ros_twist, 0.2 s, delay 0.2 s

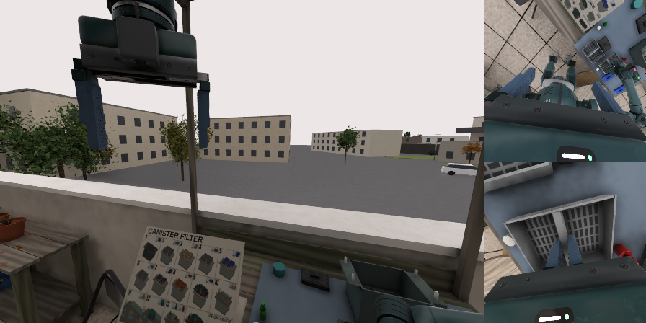R 292 -396 45, 1 0 -100, 84 -54 0, 11. L 352 20 607, 0 0 -100, 0 -100 0, 110. Base. Camera 118 -27 607, 95 -29 -14, -29 -96 0

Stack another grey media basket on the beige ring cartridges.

right_twist: {linear: {x: 0.006, y: -0.012, z: 0.108}, angular: {x: 0.00, y: -0.01, z: -0.09}}
right_gripper: {position: 0.000}
left_twist: {linear: {x: 0.000, y: 0.000, z: 0.000}, angular: {x: 0.00, y: 0.00, z: 0.00}}
left_gripper: {position: 0.110}
cmd_vel: {linear: {x: 0.000, y: 0.000}, angular: {z: 0.00}}
